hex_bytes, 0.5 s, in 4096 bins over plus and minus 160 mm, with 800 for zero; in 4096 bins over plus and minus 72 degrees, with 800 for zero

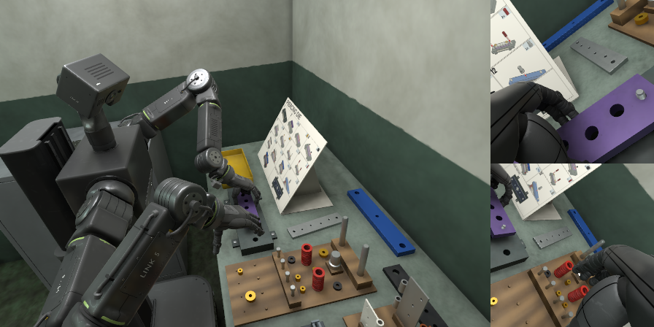R -65 471 430, 0 100 0, 81 0 59, 81, tips 13 -10 103, 18 89 104, 3 90 105, -11 90 102, -24 88 86. L -51 621 714, 3 99 -13, -98 0 -20, 46, tips 13 -9 105, 20 -68 105, 5 -68 105, -9 -36 47, -18 -35 43. Base. Camera 680, -5 54 84, 100 9 0

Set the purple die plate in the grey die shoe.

8008008008008008000008008008008008008008008008008008008008008008007D08029168008008009CE7E48CF84280A79C81380778B829800800800800800800800800800
